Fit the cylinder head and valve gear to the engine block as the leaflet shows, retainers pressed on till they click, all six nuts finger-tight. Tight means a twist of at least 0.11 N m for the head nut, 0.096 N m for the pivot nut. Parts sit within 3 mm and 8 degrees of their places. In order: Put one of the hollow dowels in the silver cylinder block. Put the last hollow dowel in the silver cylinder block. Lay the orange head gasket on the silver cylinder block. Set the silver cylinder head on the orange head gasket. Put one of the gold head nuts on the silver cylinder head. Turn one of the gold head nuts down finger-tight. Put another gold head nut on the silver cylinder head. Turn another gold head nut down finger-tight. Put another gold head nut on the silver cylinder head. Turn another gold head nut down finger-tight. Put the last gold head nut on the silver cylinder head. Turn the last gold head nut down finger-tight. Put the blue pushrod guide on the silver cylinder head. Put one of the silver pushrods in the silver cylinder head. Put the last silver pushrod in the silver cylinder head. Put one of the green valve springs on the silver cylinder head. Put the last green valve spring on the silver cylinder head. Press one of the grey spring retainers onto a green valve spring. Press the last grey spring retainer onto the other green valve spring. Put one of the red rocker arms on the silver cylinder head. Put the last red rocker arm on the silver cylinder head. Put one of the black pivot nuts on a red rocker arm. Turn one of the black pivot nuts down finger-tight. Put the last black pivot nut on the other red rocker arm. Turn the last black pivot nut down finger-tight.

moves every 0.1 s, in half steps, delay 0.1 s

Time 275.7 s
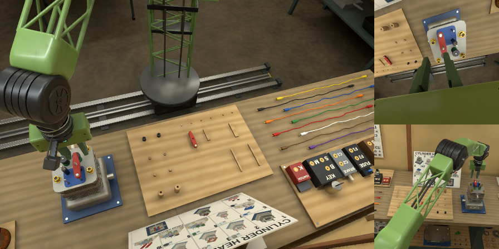C558 R441649315501600499406501466030e464541419

R587532551
R584550550
R578560545
R578562545
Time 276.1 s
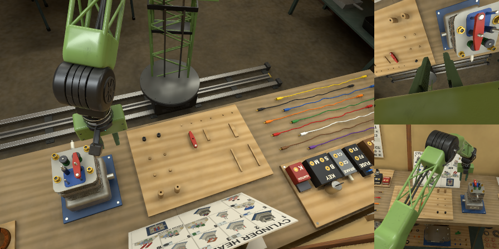C558 R460656325500600499406500467030e475531423

R577562546
R578562545
R578562545
R578562545
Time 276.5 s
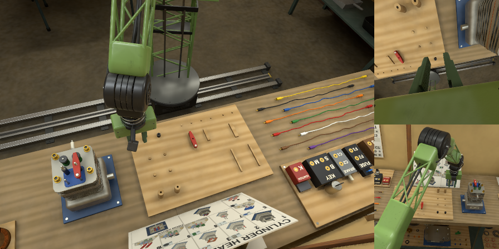C558 R479671336500600500406500466030e487530422

R577564546
R577564546
R577562546
R578562545
